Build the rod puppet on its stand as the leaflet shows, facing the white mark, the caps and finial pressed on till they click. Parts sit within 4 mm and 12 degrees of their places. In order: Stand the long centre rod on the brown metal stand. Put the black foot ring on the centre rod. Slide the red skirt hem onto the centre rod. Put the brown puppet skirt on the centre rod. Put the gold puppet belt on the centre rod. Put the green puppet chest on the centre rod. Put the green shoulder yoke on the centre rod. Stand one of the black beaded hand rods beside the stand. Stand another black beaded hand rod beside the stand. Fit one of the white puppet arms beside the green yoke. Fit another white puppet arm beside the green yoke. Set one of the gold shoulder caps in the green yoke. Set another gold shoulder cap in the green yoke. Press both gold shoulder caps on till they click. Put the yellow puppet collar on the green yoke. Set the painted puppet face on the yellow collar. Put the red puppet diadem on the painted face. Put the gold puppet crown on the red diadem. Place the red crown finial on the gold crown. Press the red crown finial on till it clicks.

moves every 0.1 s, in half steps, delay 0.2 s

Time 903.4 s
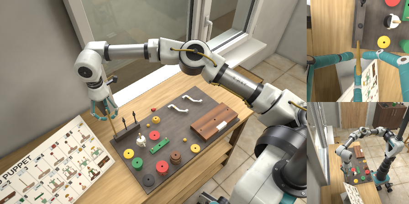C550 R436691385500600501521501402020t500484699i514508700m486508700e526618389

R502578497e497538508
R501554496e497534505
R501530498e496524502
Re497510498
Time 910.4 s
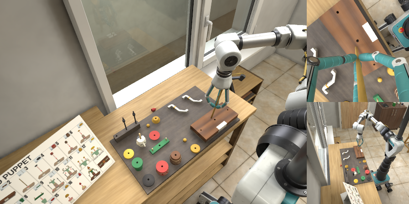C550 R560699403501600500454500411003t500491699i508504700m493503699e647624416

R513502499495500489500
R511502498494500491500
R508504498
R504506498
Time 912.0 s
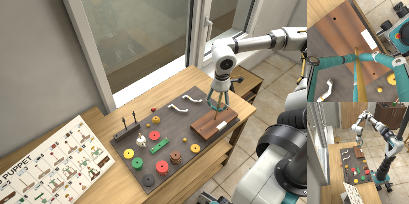C550 R563705403507600496454499411003t500491699i507504700m493503699e645626417

R499510497
hold
hold
hold
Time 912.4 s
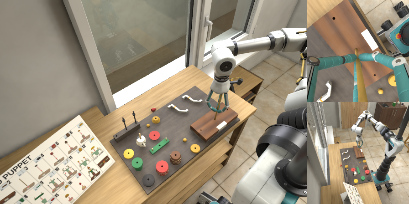C550 R563708404507600496454499411003t500491699i507504700m493503699e645626417

hold
hold
Rm507495497
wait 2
Rt500504499i492496497m506496498
Rt500488504i507504503m491505504
Rt500467507i530518506m466520508
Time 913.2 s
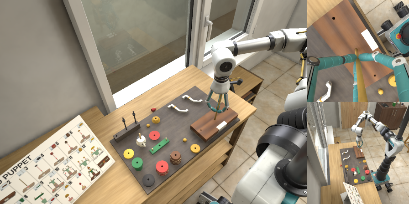C550 R563708403507600496454499411003t500491699i507504700m493503699e645626417

R500498500t500434504i559534504m438537503
Rt500434497i550529500m449530499
Rt500457494i540523493m461523492
R499498497t500480495i522513494
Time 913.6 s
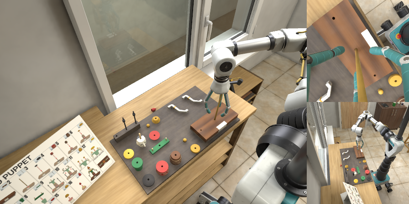C550 R563708404507600496454499411115t500435706i553531707m443532707e645627417

Rt500493498
hold
R499492497t500503500i497498500m503499500
R499472497t500509500i491495500m508496500
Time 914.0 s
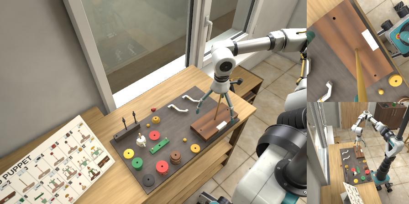C550 R563708404507600496453499411175t500404700i583548700m417547700e645627417

R499446497t500511500i490495500m510494500
R499412497t500511499i491495499m509495499e507478490
R498384496t500511500i491495500m509495500e508466488
R499358497t500512500i490494500m510494500
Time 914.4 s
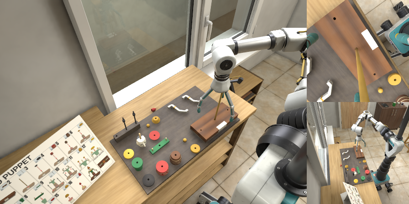C550 R563703404507600496453499411155t500415700i572542700m427542700e646625417

R492348490t500512500i490494500m510494500
R473354472t500511500i490494500m510494500
R445382449497500501500t500512500i490494500m510494500
R415436425493496503500t500512500i490494500m510494500e419434514
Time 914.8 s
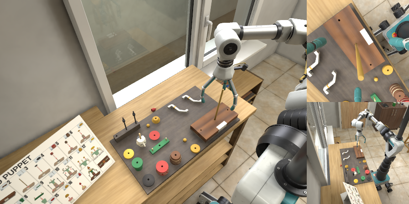C550 R562682404506600496453499412124t500431700i559534700m440535700e644617415

R395492409489494505500t500512500i490494500m510494500e407444518
R386538401486494507500t500512500i490494500m510494500
R384562400485494509500t500512500i490494500m510494500
R386574401485494509500t500512489i490494491m510494493
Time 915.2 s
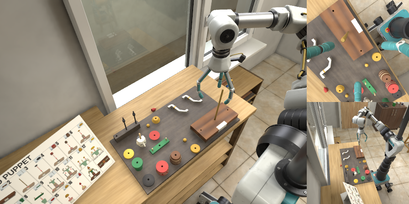C550 R549672392505600493455496411093t500448700i546526700m454527700e629606418

R387578402485494512500t500511481i490494481m511494483
R387580402485494512500t500505487i495497487m506497487e381508517
R386580401485494512500t500501499i499500500m501500499
R386580401485492512500t500504498i495498499m504498499
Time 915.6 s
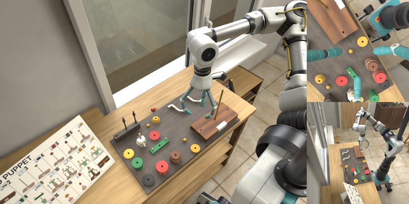C550 R531684377502599485459487410058t500464684i531518685m469518687e608605422

R386582401484492513500t500500499i499500500m500500499
R387582402484492513500t500503498i496497497m504497497
R387582402484494513500t500506498i493495496m508495496
R387580402485494512500t500509497i489494495m511493496
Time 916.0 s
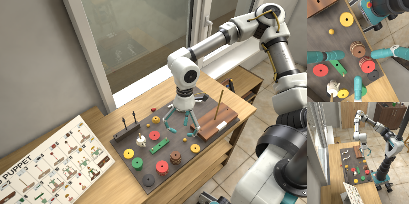C550 R512696361497597477463478410055t500466683i529517685m471517685e586609422

R387580402487494513500i493496497m507496497e377556479
R392578405487494513500t500492500i509506500m491505499
R400576412490496512500m489507499
R414568424491498511500i509505500
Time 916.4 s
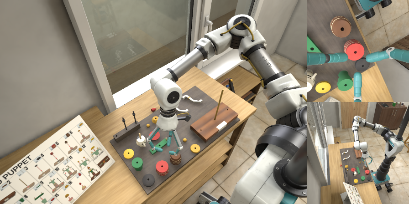C550 R494709345493595469468469410034t500474680i519511680m481511681e564617419

R428558438495498508500
R447548453
R464538467
R480524480
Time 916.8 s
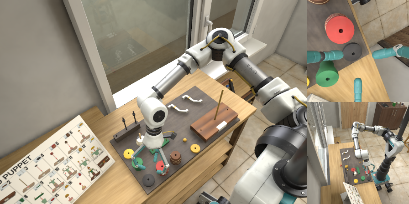C550 R480720333490593465471463411057t500465680i530517680m470518680e551625414

hold
hold
hold
Ri497498502m503498502
